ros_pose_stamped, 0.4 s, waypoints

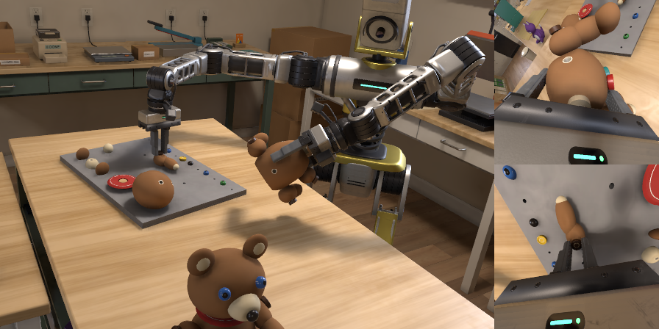R 374 -554 61, 0 0 -100, 85 -53 0, 19. L 531 -167 155, 28 -79 -55, -75 17 -64, 98. Base. Camera 1607 17 625, -89 -22 -40, -28 96 8
right_pose: {position: {x: 0.3738, y: -0.5543, z: 0.0610}, orientation: {x: -0.875, y: -0.485, z: 0.001, w: 0.001}}
right_gripper: {position: 0.0194}
left_pose: {position: {x: 0.5306, y: -0.1674, z: 0.1547}, orientation: {x: 0.440, y: -0.761, z: 0.469, w: 0.084}}
left_gripper: {position: 0.0979}
base: {forward: 0.0000, left: 0.0000, turn_left: 0.000}

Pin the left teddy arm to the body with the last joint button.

right_pose: {position: {x: 0.3818, y: -0.5359, z: 0.1075}, orientation: {x: -0.839, y: -0.544, z: -0.012, w: 0.005}}
right_gripper: {position: 0.0000}
left_pose: {position: {x: 0.5301, y: -0.1670, z: 0.1563}, orientation: {x: 0.440, y: -0.761, z: 0.470, w: 0.084}}
left_gripper: {position: 0.0880}
